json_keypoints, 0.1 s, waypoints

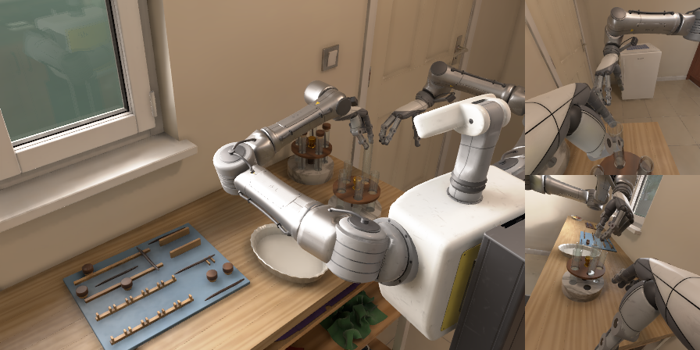R 559 -367 1025, -24 28 -93, 35 92 18, 104, tips 9 -10 133, 25 112 135, 6 113 135, -11 113 131. L 527 -181 1093, -42 -25 -87, -46 89 -3, 9, tips 16 -33 134, 16 -69 135, 7 -48 68, -11 -47 60. Base. Camera -424 741 1799, 73 -42 -54, -51 -86 -1
{"right": {"points": [588.7, -400.5, 1136.4, 537.8, -424.0, 1013.6, 580.9, -310.2, 1036.3], "thumb": [8.8, -10.0, 133.1], "index": [24.9, 112.3, 134.9], "middle": [6.5, 112.7, 135.3], "ring": [-11.3, 113.1, 131.3]}, "left": {"points": [577.2, -150.8, 1198.0, 520.1, -167.8, 1092.8, 533.7, -193.7, 1093.7], "thumb": [15.7, -33.0, 133.9], "index": [16.3, -68.6, 135.3], "middle": [6.7, -48.3, 67.6], "ring": [-10.6, -46.7, 60.1]}, "base": [0.0, 0.0, 0.000]}

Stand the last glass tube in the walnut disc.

{"right": {"points": [588.2, -399.9, 1136.6, 537.7, -424.1, 1013.8, 581.0, -310.3, 1035.9], "thumb": [8.8, -9.9, 133.1], "index": [24.9, 112.2, 134.9], "middle": [6.5, 112.7, 135.4], "ring": [-11.4, 113.0, 131.4]}, "left": {"points": [577.8, -150.6, 1194.7, 522.9, -171.7, 1089.6, 532.2, -189.4, 1090.2], "thumb": [16.7, -63.0, 121.9], "index": [22.2, -37.9, 122.4], "middle": [6.6, -48.4, 67.6], "ring": [-10.6, -46.8, 60.0]}, "base": [0.4, -0.1, -0.001]}
